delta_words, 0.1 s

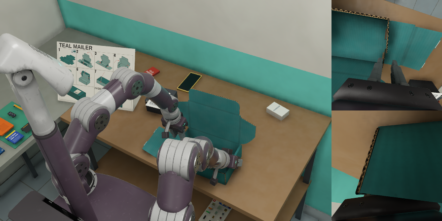R 142 1277 1016, 47 75 47, -85 22 48, 28. L -80 1230 1141, 10 98 15, -85 1 53, 27. Base. Camera 1311, -8 69 72, 99 11 0

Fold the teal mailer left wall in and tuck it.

R down 5 tipaway 1 L left 31 up 15 away 19 tipnear 2 tipright 2 close 5 B500500500
